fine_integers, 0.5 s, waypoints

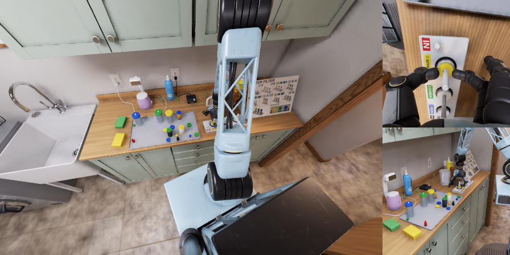R 491 -239 948, 0 0 -100, 98 -19 0, 27, tips 0 -27 158, 30 95 176, 0 23 161, -30 94 176. Camera 6 173 1732, 53 -24 -81, -41 -91 0
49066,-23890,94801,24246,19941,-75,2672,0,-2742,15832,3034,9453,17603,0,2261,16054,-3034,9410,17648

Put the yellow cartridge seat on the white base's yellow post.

49072,-23883,94913,24222,19947,-53,2887,0,-2843,15836,3034,9462,17595,0,2358,16055,-3034,9419,17640
